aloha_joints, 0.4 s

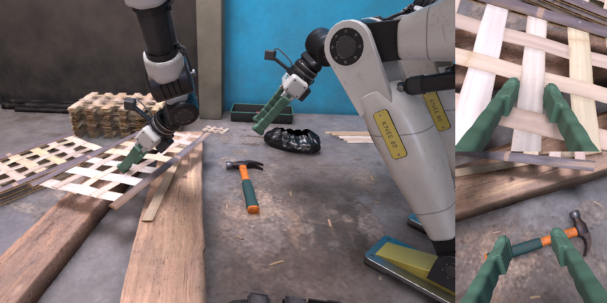R joints 59 8 -78 87 13 -52 23, 477 116 207, 43 40 -81, 71 -70 3, 50. L joints 91 33 -118 65 3 -50 -45, 656 420 111, 59 32 -74, 49 -87 1, 31. Torso joints 24. Camera -146 745 535, 70 -58 -42, -64 -77 0
[1.595, 0.571, -2.051, 1.135, 0.057, -0.881, -0.781, 0.25, 1.037, 0.137, -1.365, 1.515, 0.231, -0.906, 0.399, 0.40, 0.024]

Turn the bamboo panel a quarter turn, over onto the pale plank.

[1.612, 0.643, -2.219, 1.159, 0.342, -0.678, -1.052, 0.18, 1.037, 0.137, -1.365, 1.515, 0.231, -0.907, 0.399, 0.40, 0.024]
